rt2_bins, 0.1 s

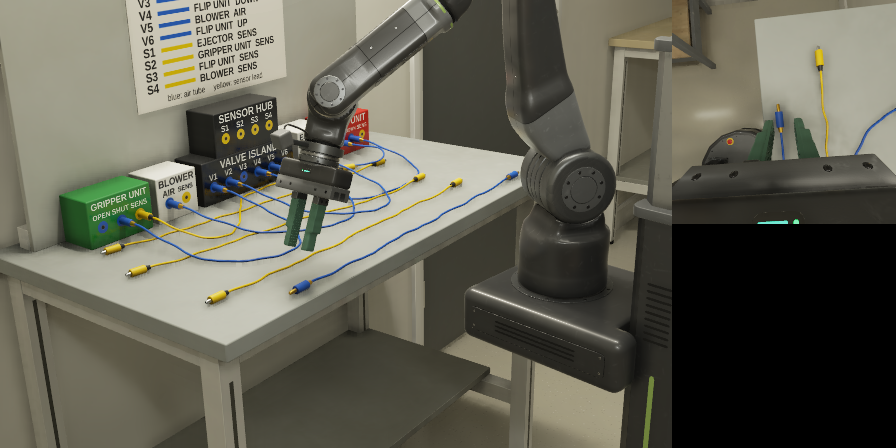R 288 372 78, -4 40 -92, 99 13 1, 26. Base. Camera -733 1213 589, 70 -63 -35, -68 -73 -4

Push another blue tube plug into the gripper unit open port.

0 126 129 123 128 128 129 196 128 128 128
